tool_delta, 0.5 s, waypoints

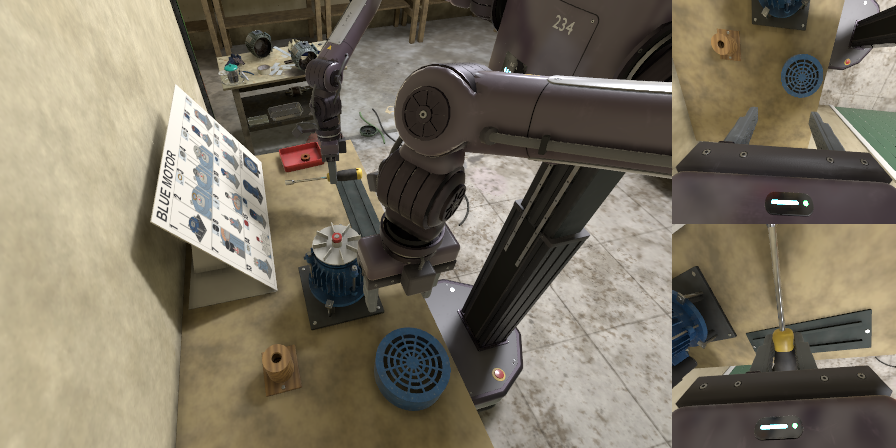R -27 684 788, 7 96 -25, -1 26 97, 26. L 75 439 251, 0 100 0, 97 0 25, 70. Base. Camera 821, -2 75 66, 100 3 0

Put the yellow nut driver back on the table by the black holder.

R531634535474500436474 L500500499500501500500 B501500500
